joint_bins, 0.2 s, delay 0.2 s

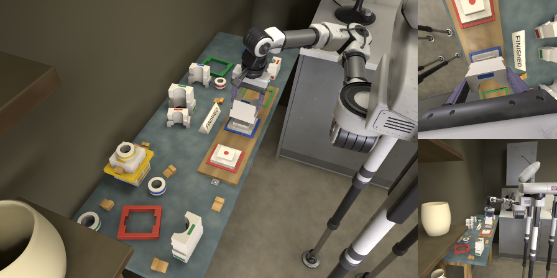R joints 85 96 -69 134 -74 98 -40, 563 -99 132, 6 1 -100, 100 1 6, 76. Torso joints 666. Base. Camera 356 678 830, 27 -61 -74, -92 -40 0

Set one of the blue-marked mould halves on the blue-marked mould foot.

125 128 125 131 126 125 134 152 128 128 128 128
